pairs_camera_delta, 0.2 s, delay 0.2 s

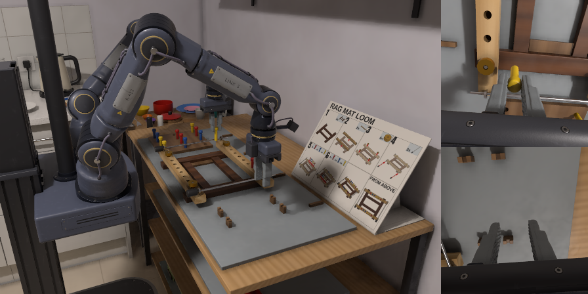R 116 88 1078, 2 93 38, 41 34 -85, 35. L -18 -74 1505, 1 92 38, -91 16 -37, 17. Base. Camera 645, -1 -93 -38

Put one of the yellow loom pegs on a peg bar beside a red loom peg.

L: position x=+74 y=+34 z=-85 rotation rx=-0.1 ry=+0.1 rz=-0.2 grip=-4 | base forward=+0 left=+0 turn_left=+0.0
